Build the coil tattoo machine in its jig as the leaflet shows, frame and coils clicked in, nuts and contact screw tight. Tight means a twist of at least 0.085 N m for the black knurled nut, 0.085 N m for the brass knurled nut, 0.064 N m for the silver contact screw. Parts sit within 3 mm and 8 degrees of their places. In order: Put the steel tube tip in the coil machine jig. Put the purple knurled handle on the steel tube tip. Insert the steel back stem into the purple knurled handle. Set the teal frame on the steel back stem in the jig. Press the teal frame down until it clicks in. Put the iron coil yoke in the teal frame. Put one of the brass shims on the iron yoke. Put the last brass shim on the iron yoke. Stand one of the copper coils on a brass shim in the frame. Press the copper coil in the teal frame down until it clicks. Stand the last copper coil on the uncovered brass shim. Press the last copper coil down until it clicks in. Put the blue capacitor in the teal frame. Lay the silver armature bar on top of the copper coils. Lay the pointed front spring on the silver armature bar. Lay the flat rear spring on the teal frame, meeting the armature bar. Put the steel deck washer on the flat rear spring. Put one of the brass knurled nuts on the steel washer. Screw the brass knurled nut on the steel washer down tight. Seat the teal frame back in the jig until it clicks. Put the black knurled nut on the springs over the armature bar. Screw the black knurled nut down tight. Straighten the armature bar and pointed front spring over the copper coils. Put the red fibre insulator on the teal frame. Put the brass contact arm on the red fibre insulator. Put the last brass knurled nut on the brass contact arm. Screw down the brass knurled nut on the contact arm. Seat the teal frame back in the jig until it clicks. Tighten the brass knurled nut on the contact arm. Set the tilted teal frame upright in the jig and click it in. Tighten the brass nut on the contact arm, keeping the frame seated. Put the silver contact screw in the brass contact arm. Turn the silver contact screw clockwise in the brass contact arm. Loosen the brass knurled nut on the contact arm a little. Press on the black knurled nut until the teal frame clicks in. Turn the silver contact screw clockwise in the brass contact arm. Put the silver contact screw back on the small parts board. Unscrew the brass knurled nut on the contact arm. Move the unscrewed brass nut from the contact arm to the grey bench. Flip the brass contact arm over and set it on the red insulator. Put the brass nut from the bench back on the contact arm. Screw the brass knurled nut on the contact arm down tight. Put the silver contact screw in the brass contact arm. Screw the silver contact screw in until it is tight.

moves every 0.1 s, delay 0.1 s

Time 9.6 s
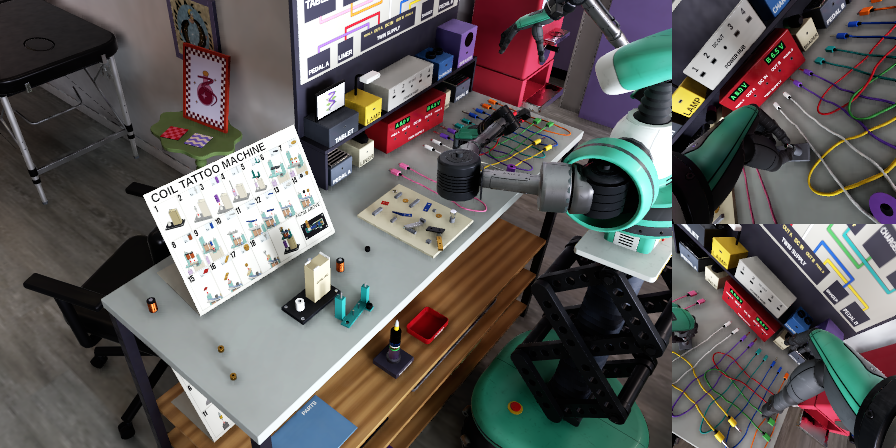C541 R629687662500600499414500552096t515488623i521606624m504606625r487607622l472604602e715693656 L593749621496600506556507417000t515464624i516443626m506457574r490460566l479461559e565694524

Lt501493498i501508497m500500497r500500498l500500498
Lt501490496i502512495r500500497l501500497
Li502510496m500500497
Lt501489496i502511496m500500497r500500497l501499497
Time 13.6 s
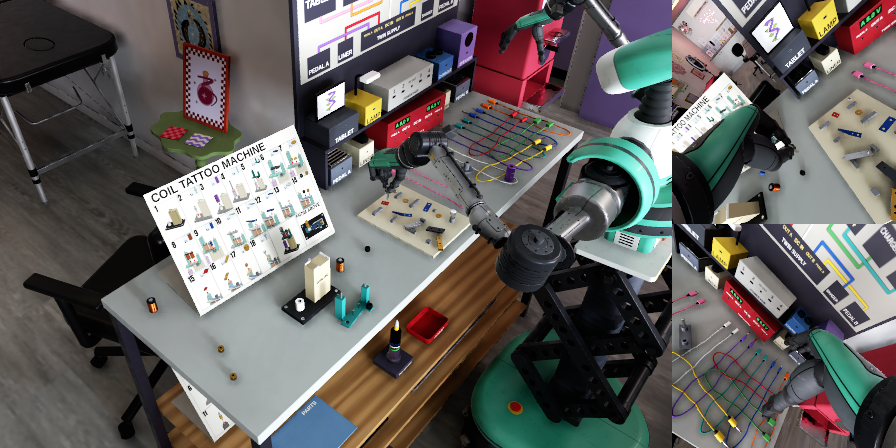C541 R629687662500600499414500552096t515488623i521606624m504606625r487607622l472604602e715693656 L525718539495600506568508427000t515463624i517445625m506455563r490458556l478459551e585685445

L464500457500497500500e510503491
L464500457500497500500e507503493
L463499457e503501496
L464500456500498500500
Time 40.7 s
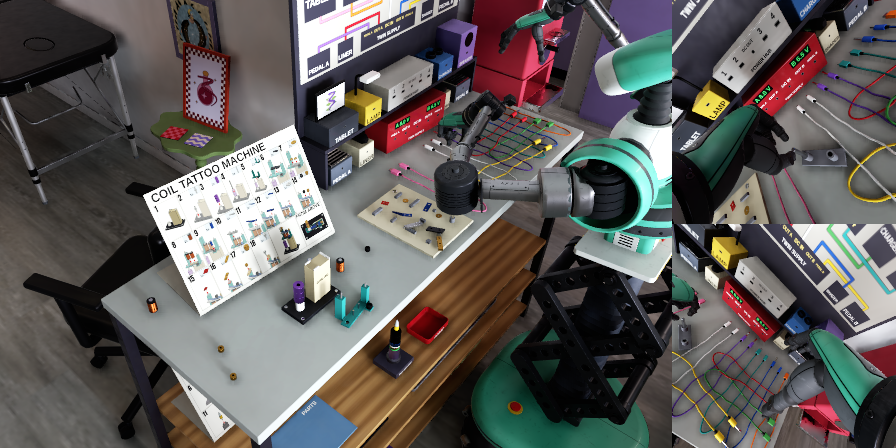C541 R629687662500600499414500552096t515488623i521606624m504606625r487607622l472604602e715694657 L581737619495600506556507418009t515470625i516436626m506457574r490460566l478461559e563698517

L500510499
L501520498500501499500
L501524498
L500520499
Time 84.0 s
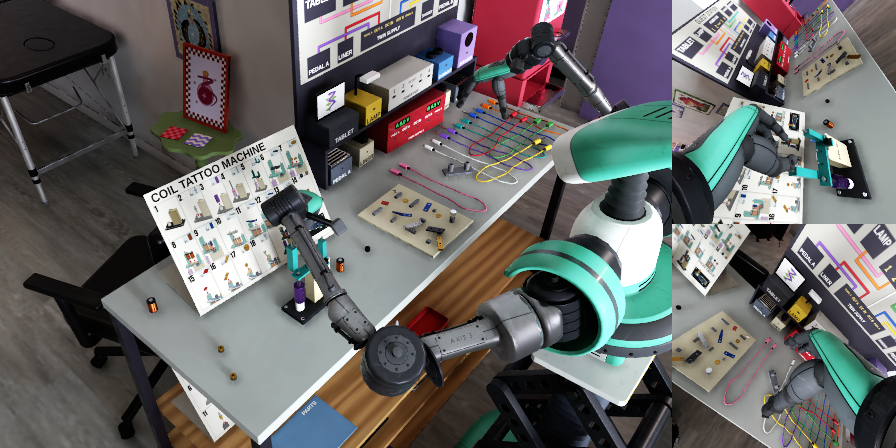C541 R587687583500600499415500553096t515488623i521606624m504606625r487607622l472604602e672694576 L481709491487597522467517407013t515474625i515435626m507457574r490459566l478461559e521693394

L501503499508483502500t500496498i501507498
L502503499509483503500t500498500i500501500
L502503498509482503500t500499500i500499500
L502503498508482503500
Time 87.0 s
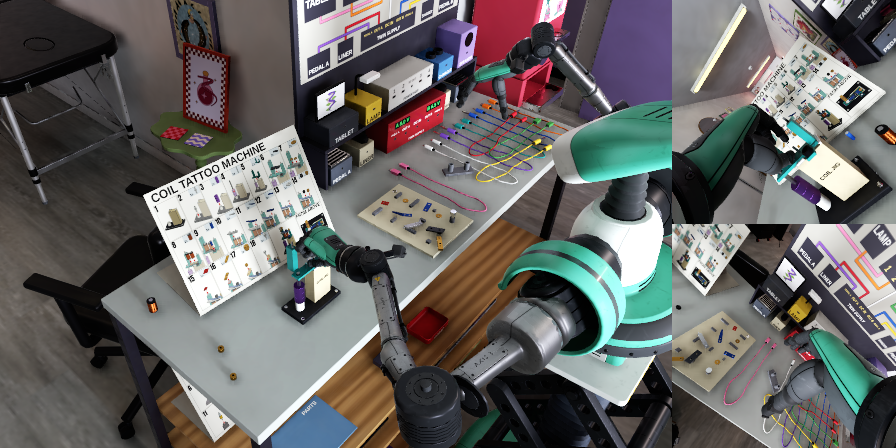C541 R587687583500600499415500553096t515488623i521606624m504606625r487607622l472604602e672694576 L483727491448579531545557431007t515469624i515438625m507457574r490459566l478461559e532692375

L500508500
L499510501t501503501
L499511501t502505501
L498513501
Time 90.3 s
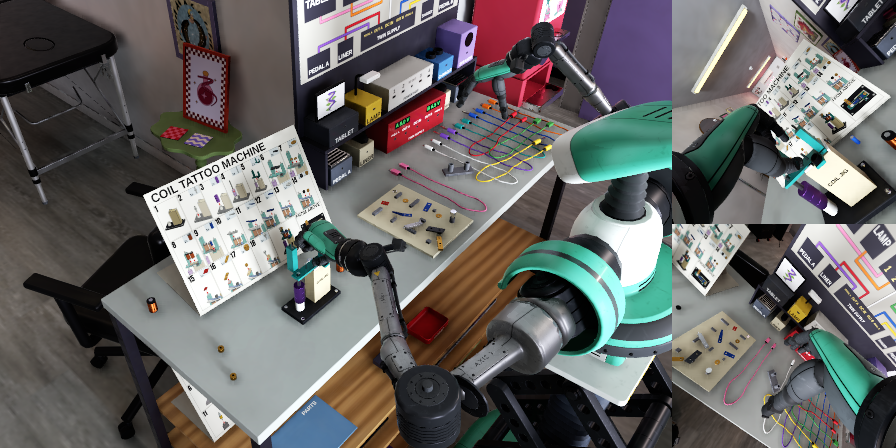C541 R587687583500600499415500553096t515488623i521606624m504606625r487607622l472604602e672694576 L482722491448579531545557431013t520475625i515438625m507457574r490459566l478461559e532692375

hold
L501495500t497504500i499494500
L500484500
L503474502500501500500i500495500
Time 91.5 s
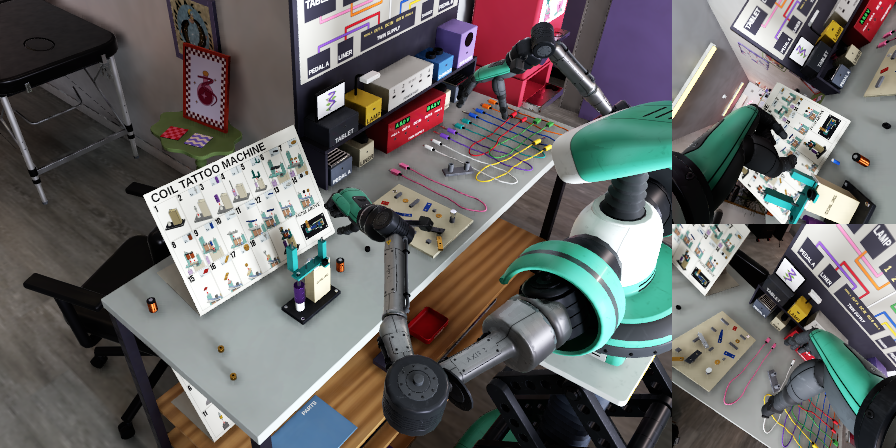C541 R587687583500600499415500553096t515488623i521606624m504606625r487607622l472604602e672694576 L501711503455583533520546413017t515475625i515432625m507457574r490459566l478461559e527693381

L536500525491517501500
L536499525491517502500e486503529
L536500525491517501500
L535500523492517501500
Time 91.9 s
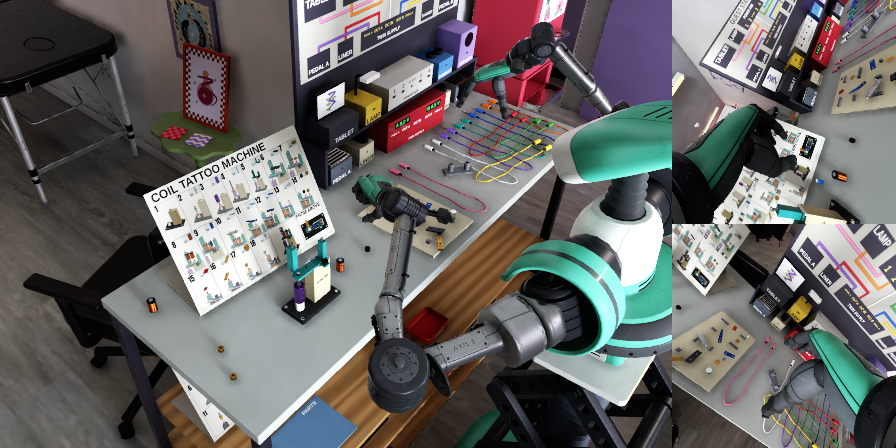C541 R587687583500600499415500553096t515488623i521606624m504606625r487607622l472604602e672694576 L516710513460586532498534406017t515475625i515432625m507457574r490459566l478461559e522696392

L532502521491517501500
L531507520492517502500
L533516522492516501500
L534527523493514501500
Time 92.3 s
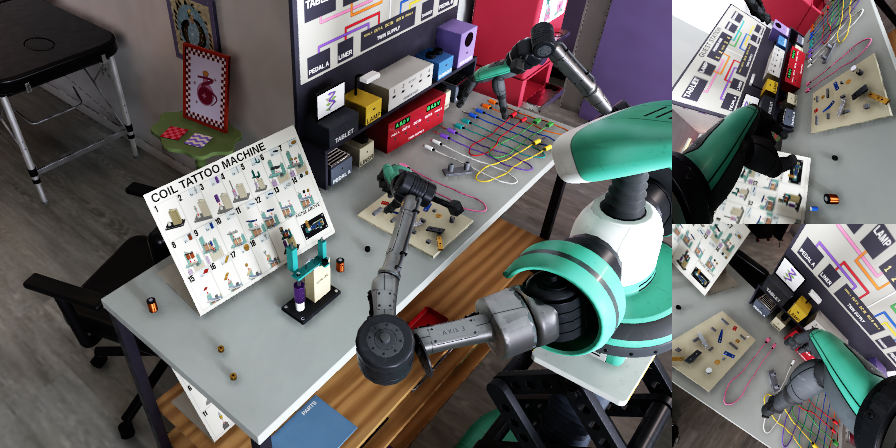C541 R587687583500600499415500553096t515488623i521606624m504606625r487607622l472604602e672693576 L531714523467589530472521406017t515475625i515432625m507457574r490459566l478461559e517698408

L533535523493513501500
L531541521493513501500
L529542520493514501500
L528541519494513501500e503512527
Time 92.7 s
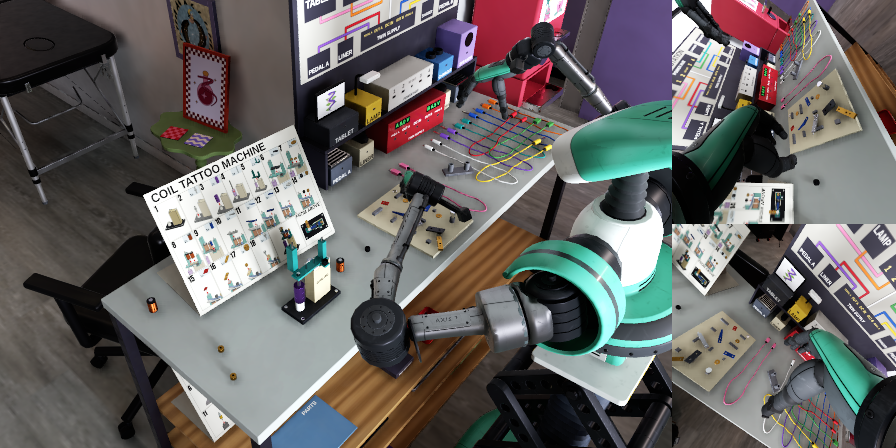C541 R587687583500600499415500553096t515488623i521606624m504606625r487607622l472604602e672693576 L543727530470592527457512411017t515475625i515432625m507457574r490459566l478461559e517702418

L525536517494511501500
L519526512496508501500
L510513506498505500500
hold
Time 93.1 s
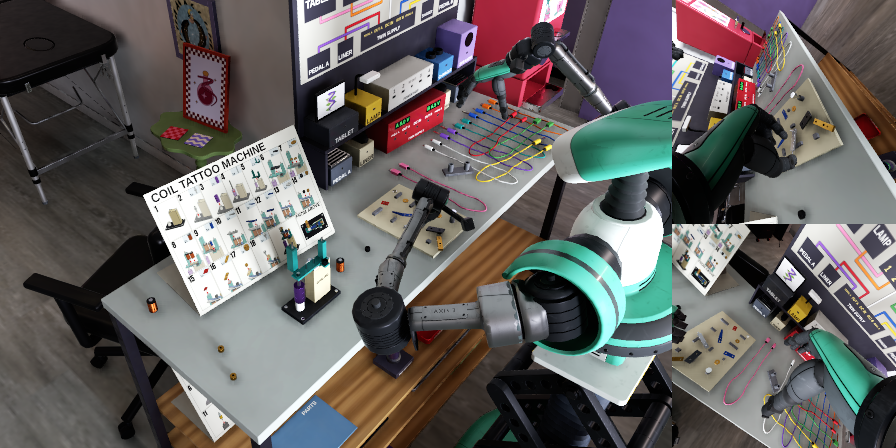C541 R587687583500600499415500553096t515488623i521606624m504606625r487607622l472604602e672693576 L552740536472593524444505417017t515475625i515432625m507457574r490459566l478461559e519706428

hold
hold
hold
L500500500 B500497500
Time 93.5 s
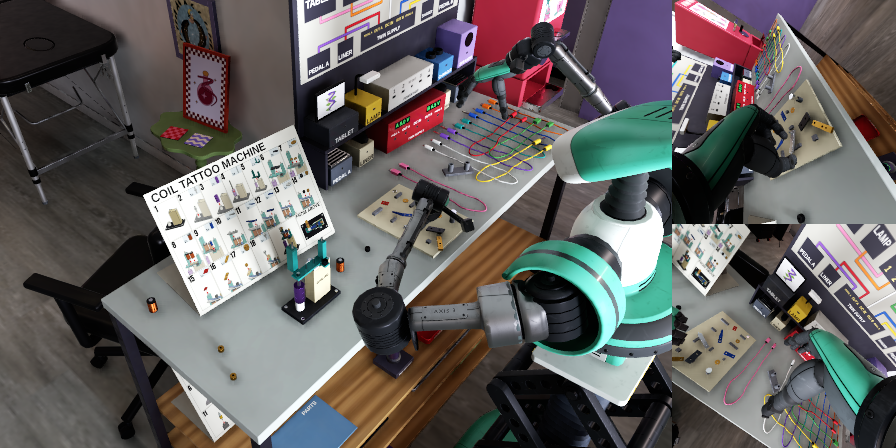C541 R587687583500600499415500553096t515488623i521606624m504606625r487607622l472604602e672693576 L552740536473593524444505417017t515475625i515432625m507457574r490459566l478461559e519707429

B500487501
B500474502
B500464503
B500463503
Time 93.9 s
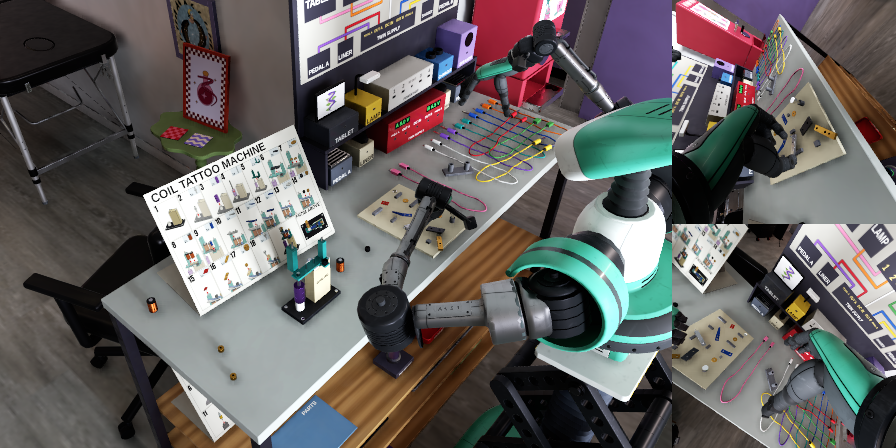C541 R590687586500600500415501553096t515488623i521606624m504606625r487607622l472604602e675693580 L555740540473593525444506417017t515475625i515432625m507457574r490459566l478461559e522707432

B500469502
B500482501
hold
hold
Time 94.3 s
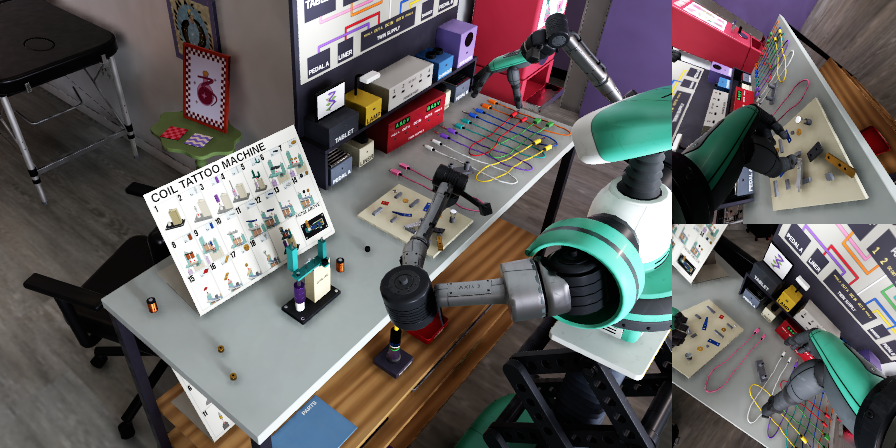C541 R598688597499600498415500552096t515488623i521606624m504606625r487607622l472604602e683693589 L564741550472593524444505417017t515475625i515432625m507457574r490459566l478461559e530707441

hold
hold
hold
hold
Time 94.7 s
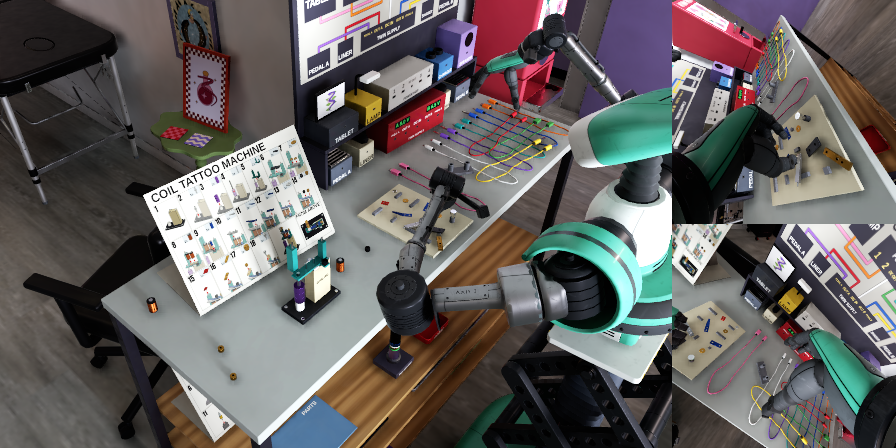C541 R597687595500600499415500552096t515488623i521606624m504606625r487607622l472604602e682693589 L562741548473593524445505417017t515475625i515432625m507457574r490459566l478461559e530707441

hold
hold
hold
hold
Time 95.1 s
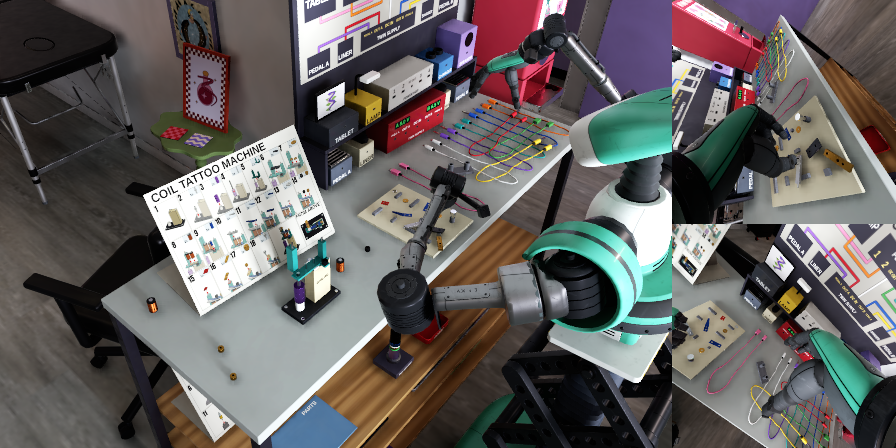C541 R597687595500600499415500552096t515488623i521606624m504606625r487607622l472604602e682693589 L562741548473593524445505417017t515475625i515432625m507457574r490459566l478461559e530707441

L501508501499500500500
L500517500
L499522499498500500500
L499520499
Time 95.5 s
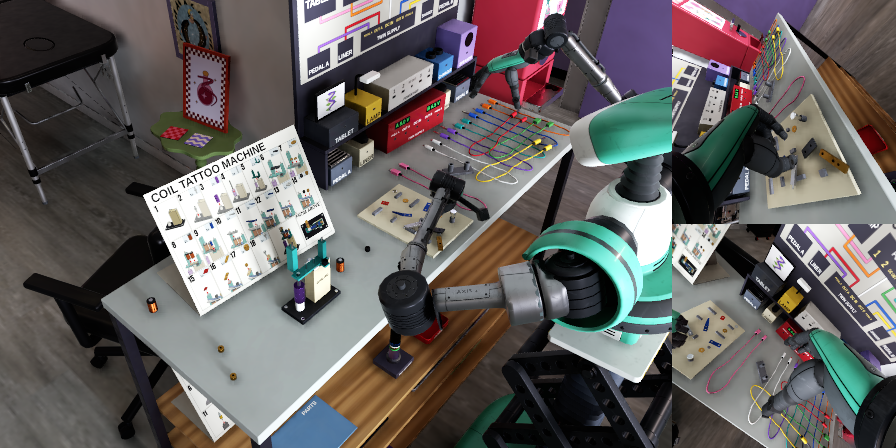C541 R597687595500600499415500552096t515488623i521606624m504606625r487607622l472604602e682693589 L562745548473593523445504417017t515475625i515432625m507457574r490459566l478461559e531708441

L500513500499500500500
L501505500
hold
hold
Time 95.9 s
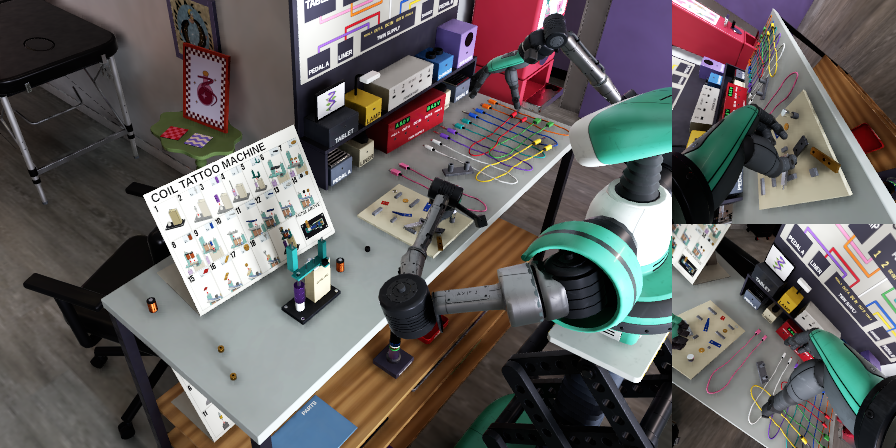C541 R597687595500600499415500552096t515488623i521606624m504606625r487607622l472604602e682693589 L562749548473594522445503417017t515475625i515432625m507457574r490459566l478461559e531710441

hold
L500507500
L500515500499499500500
L500518500
L500515500500500500500
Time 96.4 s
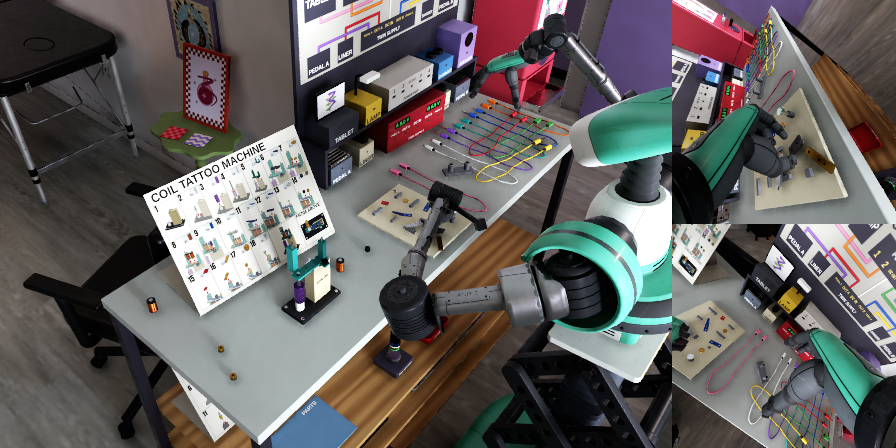C541 R597687595500600499415500552096t515488623i521606624m504606625r487607622l472604602e682693589 L562753548473594521445502416017t515475625i515432625m507457574r490459566l478461559e532711441

L500508500
hold
hold
L500501500t501496500i500503500
Lt501493500i500505500
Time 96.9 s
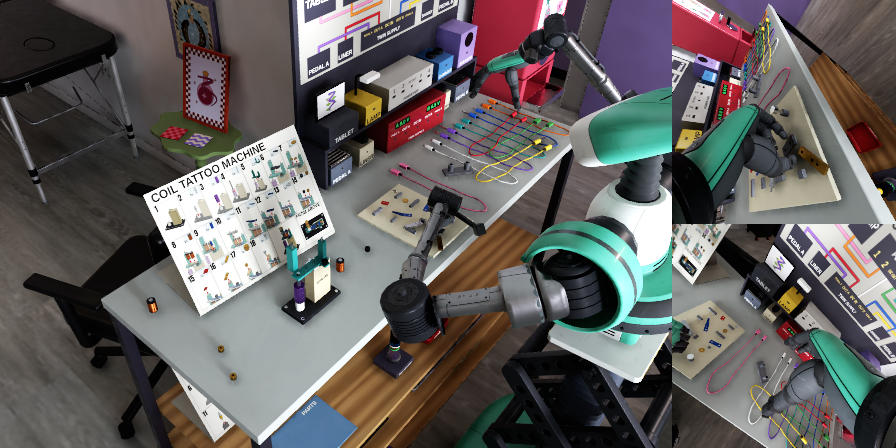C541 R597687595500600499415500552096t515488623i521606624m504606625r487607622l472604602e682693589 L562756548473594521445503417016t514475625i515432625m507457574r490459566l478461559e532713440

Li500505500
Lt501493499i500505500
Lt501494499i500505500
Lt501494500i501505500
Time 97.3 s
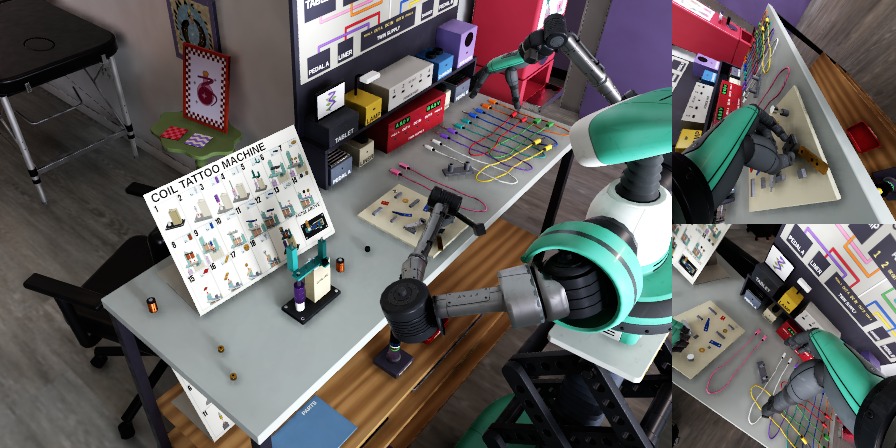C541 R597687595500600499415500552096t515488623i521606624m504606625r487607622l472604602e682693589 L562756548472594521445503417008t514470625i515437626m507457574r490459566l478461559e532713440

Lt501498499i500503499
Lt502494498i501507498m500500498r500500498l501500499
Lt502491497i501509497m500500497r500500497l501500497
Lt502494498i501505498m500500497
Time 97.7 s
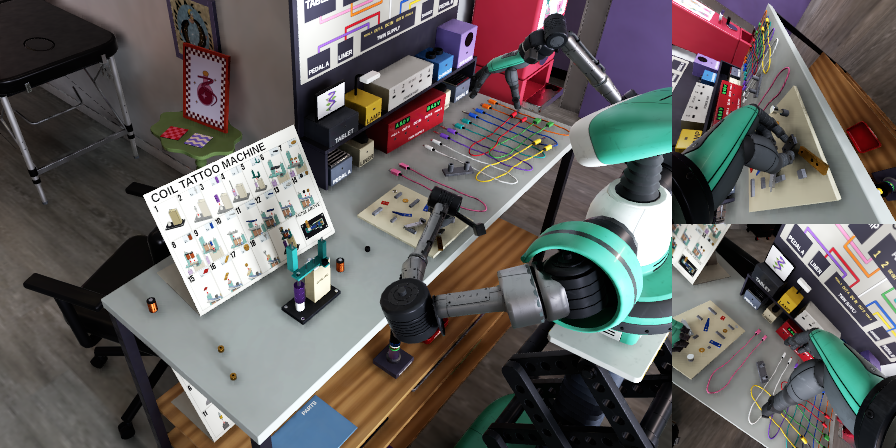C541 R597687595500600499415500552096t515488623i521606624m504606625r487607622l472604602e682693589 L562756548472594521445503417006t514468624i515439626m507457574r490459566l478461559e532713441

Lt502493498i501507498m500500497r500500497l501500497
Li501506499m500500497r500500497
Lt502495499i501504499m500500497l500499498
Lr500499498
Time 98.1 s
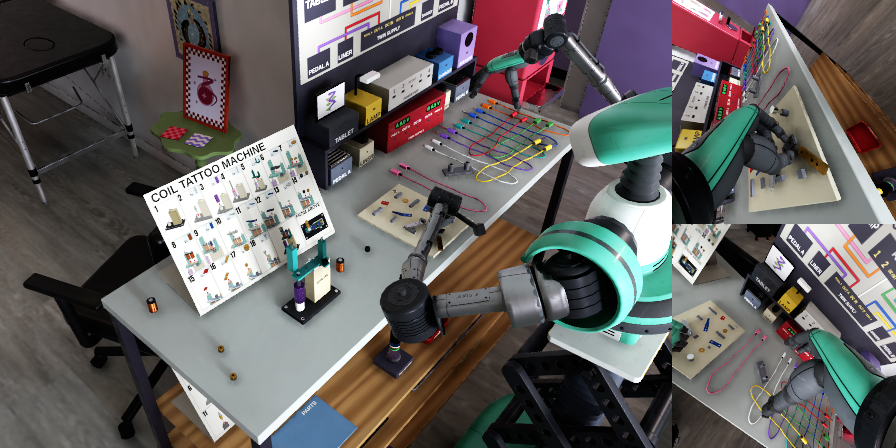C541 R597687595500600499415500552096t515488623i521606624m504606625r487607622l472604602e682693589 L562756548473594521445503417005t514468624i516439626m507456569r490460561l479460555e532713441

L500496500
L500490500
L500484500
L500480500
L500483500
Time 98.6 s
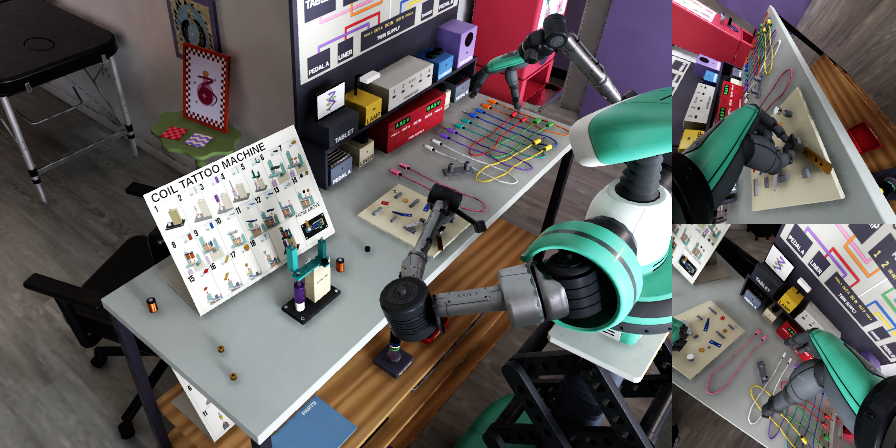C541 R597687595500600499415500552096t515488623i521606624m504606625r487607622l472604602e682693589 L562753548473594521445503417006t515468624i516439625m507456568r490459560l479460554e532712441

L500491500
hold
hold
L494489496500497501500
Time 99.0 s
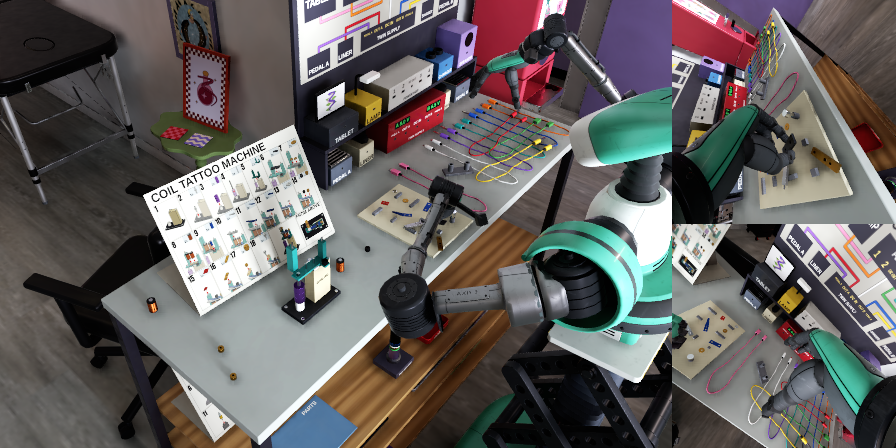C541 R597687595500600499415500552096t515488623i521606624m504606625r487607622l472604602e682693589 L562749548473594521445503417006t515468624i516439625m507456568r490459560l479460554e531710441

L488478491500493502500
L482466485500490502500
L478461482500488502500e493479485
L475455480500487503500
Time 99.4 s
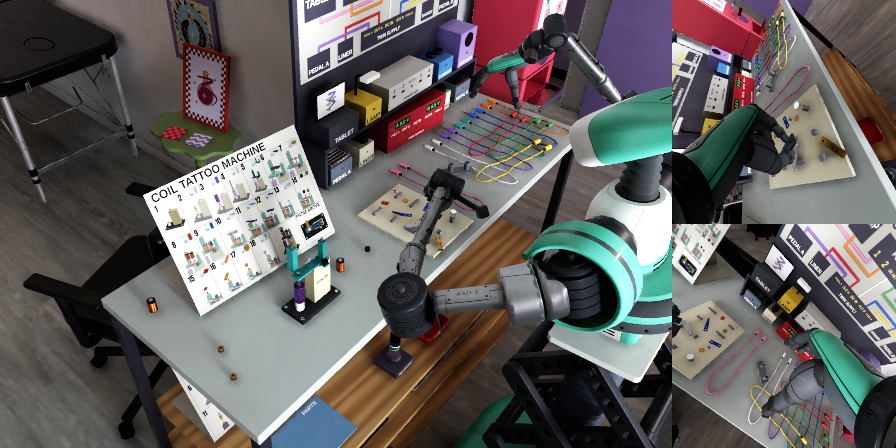C541 R597687595500600499415500552096t515488623i521606624m504606625r487607622l472604602e682693589 L557739544469593518453502411006t515468624i516439625m507456568r490459560l479460554e530707438

L474454480500486503500t499494499i500506499
L474453480500486503500t500493498i501507498m500500499
L474454480499486503500t500492498i501508498m500499498r500499498l500499499
L471458477499485503500i501509497m500499498l500499498
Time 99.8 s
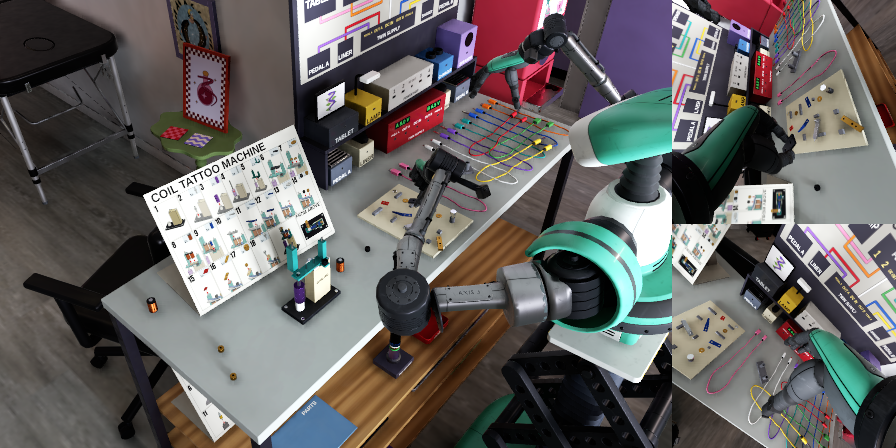C541 R597687595500600499415500552096t515488623i521606624m504606625r487607622l472604602e682694589 L546721536462592512471501404005t515468624i516439626m507456567r490459560l479460554e528698432

L468466476499485503500t501491498m500500497r500499498
L468479476500483503500m500500497r499499498l500499498
L468489476500482503500e502490484
L467496475500481504500t501492498i501507498e503493483
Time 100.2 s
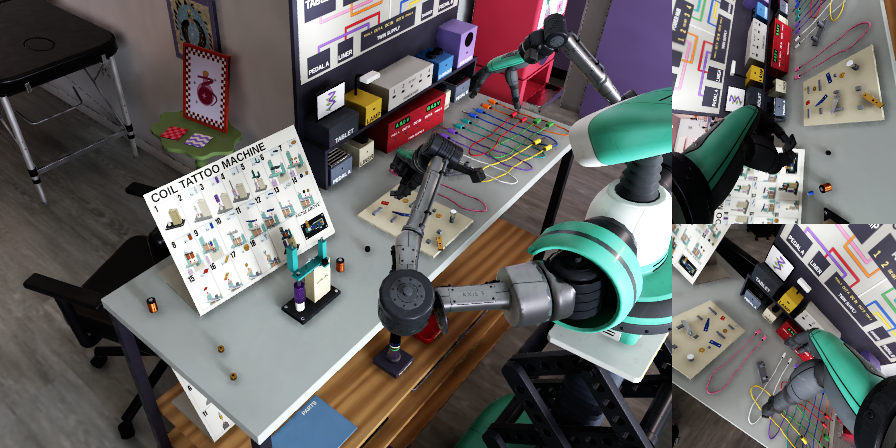C541 R597687595500600499415500552096t515488623i521606624m504606625r487607622l472604602e682694589 L532709525456590501497500400005t515468624i515439625m507455563r490457557l478458551e528691424

L465499474499480504500t501495499i501505499m500500501l501501501e503495482
L464501473499480504500i501504499m499500502r500501502l501501502e503498482
L463500473500480504500i501505499m499500503e503498483
L462500473500481504500t500495499i500505499e503500484
